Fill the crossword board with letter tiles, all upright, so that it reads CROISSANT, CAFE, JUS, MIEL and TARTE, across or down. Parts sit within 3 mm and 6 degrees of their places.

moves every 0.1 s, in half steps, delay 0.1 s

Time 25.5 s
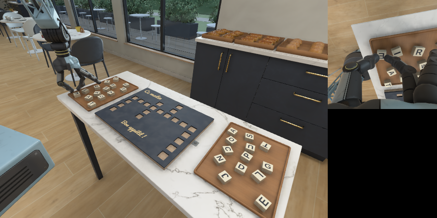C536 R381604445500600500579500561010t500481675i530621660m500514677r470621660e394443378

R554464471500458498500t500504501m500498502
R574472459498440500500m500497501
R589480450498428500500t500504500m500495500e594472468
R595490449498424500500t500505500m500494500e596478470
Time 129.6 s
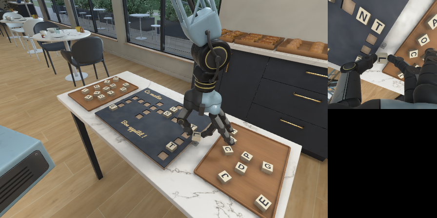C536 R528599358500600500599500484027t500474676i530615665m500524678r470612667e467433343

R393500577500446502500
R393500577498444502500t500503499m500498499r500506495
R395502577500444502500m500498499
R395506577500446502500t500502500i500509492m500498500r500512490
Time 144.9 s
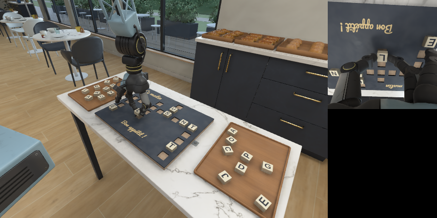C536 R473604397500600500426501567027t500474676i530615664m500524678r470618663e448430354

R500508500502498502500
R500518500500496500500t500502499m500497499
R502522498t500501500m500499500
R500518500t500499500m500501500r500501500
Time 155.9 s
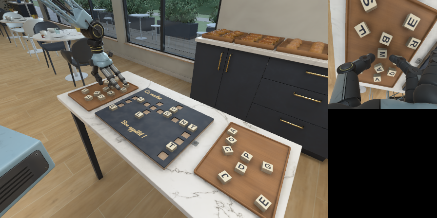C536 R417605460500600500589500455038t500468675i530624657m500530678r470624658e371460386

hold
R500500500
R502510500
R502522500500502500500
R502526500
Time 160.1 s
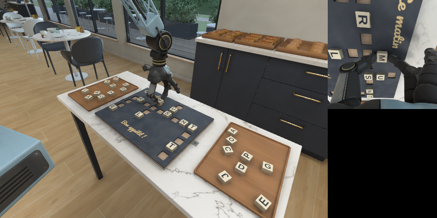C536 R496607424500600500566500575028t500472676i530614665m500523678r470615665e441447376

R500508500t500498500m500501500
R500502500
Rt500497500m500504500
Rt500496500m500505500
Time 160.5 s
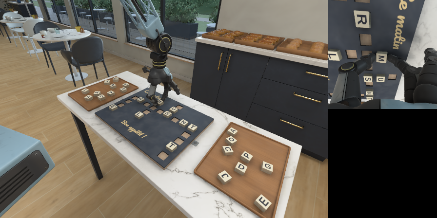C536 R496608423500600500566500575031t500470676i530614665m500524678r470615665e442448377

Rm500504500
Rt500499500m500502500
Rt500501500
hold
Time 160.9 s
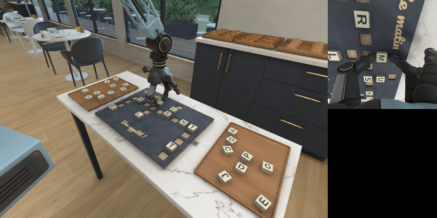C536 R496609424500600500566500575037t500468676i530614665m500528678r470615665e442448377

hold
Ri500502498m500501500r500502498
Ri500506495r500506495
Ri500508494r500507494
Rm500501500
R500496500i500503498
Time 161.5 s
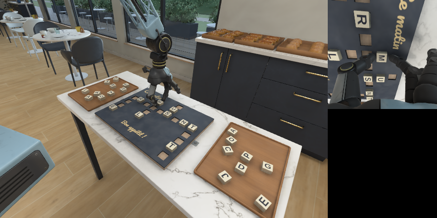C536 R496608424500600500566500575037t500468676i530621660m500529678r470620661e442448377

R500490500
R496482503i500500499r500502499
R491476508i500501499r500502498
R475472522i500502498
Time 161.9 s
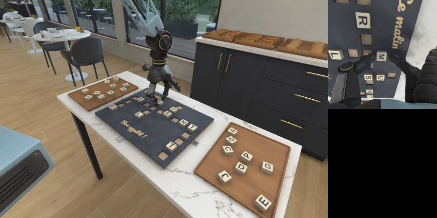C536 R496606424500600501566500575038t500468676i530621660m500529678r470623658e441447376

R460472537498502500500i500505496r500500499
R443476556498504500500
R427482571500504500500r500503497
R415492583500504500500i500501499r500503497e430514530
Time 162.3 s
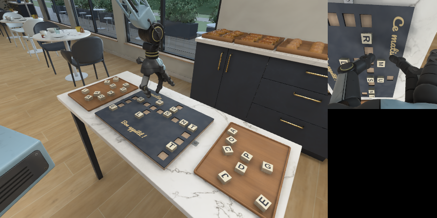C536 R486600433500600500567500574038t500468676i530624657m500529678r470619662e433445377

R408498589500504500500r500503497
R406502591500504500500r500503497
R408506589500504500500r500503497
R409508588502504500500
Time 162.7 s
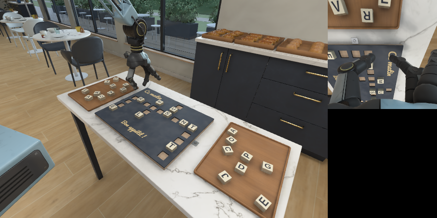C536 R466600452500600499570501572038t500468676i530625657m500529678r470617664e419450384

R411514586502504500500r500505496
R423516574r500506495
R437516559502502500500
R456512542r500505496
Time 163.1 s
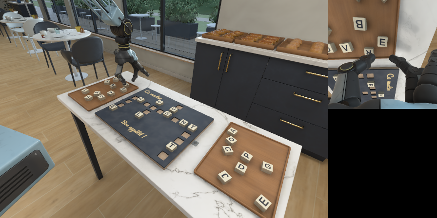C536 R449603469500600499571500570038t500468676i530625657m500529678r470618663e408458390

R474508525r500505496
R490504512r500505496
R497500505r500504497
hold
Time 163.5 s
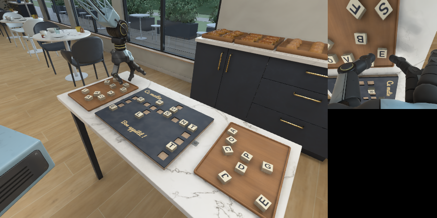C536 R444605474501600500572500570038t500468676i530625657m500529678r470623659e404462393

hold
R500512500500502500500
R500522500
R500526500e498518511
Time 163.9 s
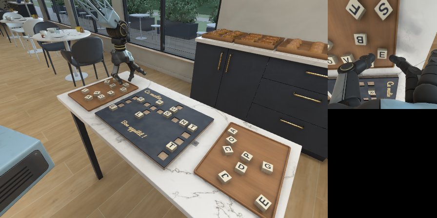C536 R443606473500600500572500569038t500468676i530625657m500529678r470624658e404462393

R502522500t500502500m500498500e497516509
R502516498t500505500m500495500e501512506
R500508500t500505500e503506504
R500502500t500505500m500495500e500502502
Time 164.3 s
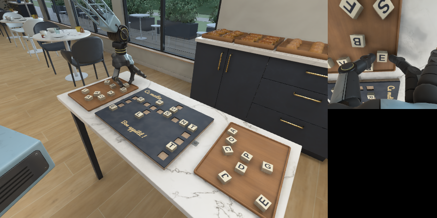C536 R444610473500600500572500569033t500471676i530625657m500527678r470624658e404466395

R500500500t500505500m500495500
Rt500505500m500495500
Rt500502499i500498501m500497499r500500499
Ri500496503r500498502
R500494500i500494505r500497502
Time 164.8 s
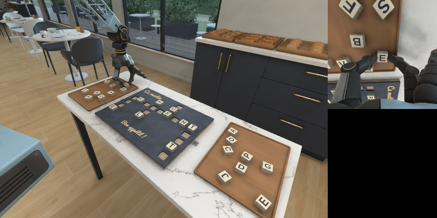C536 R443610474500600500572500569027t500474676i530624657m500524679r470623658e404466395

R502484498i500495504r500499501
R503472493500504500500i500495504m500497499r500499501
R508466486500510500500i500496503
R519462466500522500500
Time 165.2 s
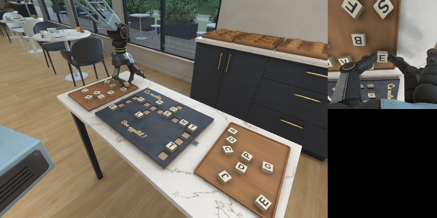C536 R444607473500600500573500568027t500474676i530618662m500524678r470618663e404463394

R531462444500534502500
R543468420500548502500
R554478402500562500500
R560490388498570500500
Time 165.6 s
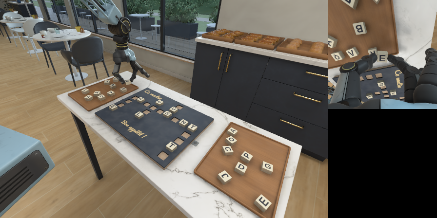C536 R450600462500600501587500549027t500474676i530616664m500524678r470619662e404454388

R565498381498574500500e502468475
R568504377498576500500e507474479
R567506379500574500500i500499501e513478482
R565510381500574500500
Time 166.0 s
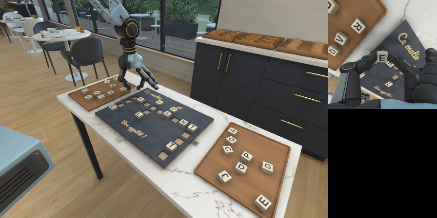C536 R463599437500600500600500496027t500474676i530616664m500524678r470619662e406446382

R562512388498570500500
R552514402498560500500
R542516422498548498500
R527512447498532498500
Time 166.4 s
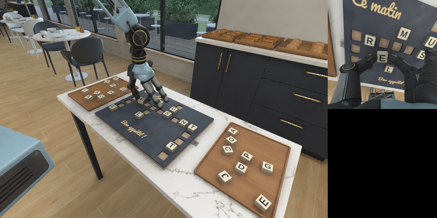C536 R475601416499600501588501452027t500474676i530615665m500524678r470619662e411443379

R517508469498518498500
R508504486500508500500
hold
R500500500
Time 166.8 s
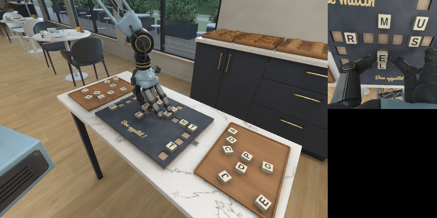C536 R481603406500600500575500434027t500474676i530615665m500524678r470619662e414444379

hold
R500502500
R500510500
R500518498
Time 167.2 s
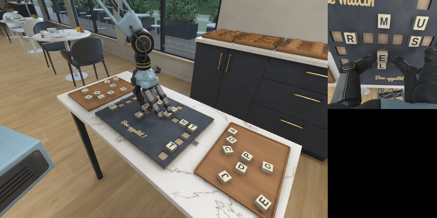C536 R481604406500600500575500434027t500474676i530615665m500524678r470619662e414444379

R500522498t500501500m500499500
R500518500t500499500m500501500
R500512500
R500508500t500498500m500501500
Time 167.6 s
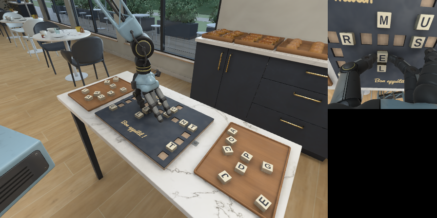C536 R481608406500600500575500434028t500473676i530615665m500524678r470619662e416446381

Rm500501500
Rt500496500m500503500
Rt500495500m500505500
Rt500494500m500505500
